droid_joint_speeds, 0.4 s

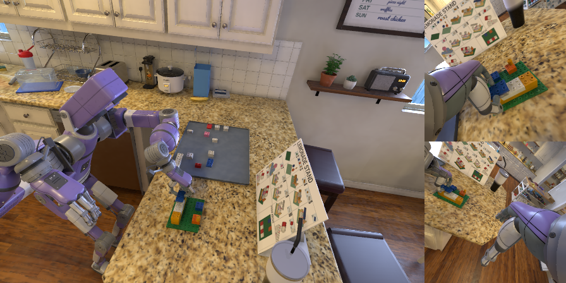R joints 142 81 -54 119 -84 107 -142, 382 -335 245, 0 0 -100, 100 0 0, 96, tips 15 -12 123, 21 106 124, 4 106 125, -13 107 122. L joints 130 14 -87 94 61 -88 89, 573 -53 58, 1 -9 -100, -99 -15 1, 16, tips 17 -25 107, 17 -67 108, 6 -45 63, -10 -42 56. Torso joints 341. Base. Camera 811 -610 782, -18 79 -58, 96 27 8

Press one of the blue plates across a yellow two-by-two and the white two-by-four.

[0.00, 0.00, 0.00, 0.00, 0.00, 0.00, 0.00, 0.00, 0.000, 0.000, 0.000, 0.000, 0.000, 0.000, 0.000, 0.000, 0.000, 0.000, 0.000, 0.000, 0.00, -0.01, 0.00, 0.00, 0.00, 0.00, -0.01, 0.99, 0.000, 0.000, 0.000, 0.000, 0.000, 0.000, 0.000, 0.000, 0.000, 0.000, 0.000, 0.000, 0.000, 0.000, 0.000, 0.000]
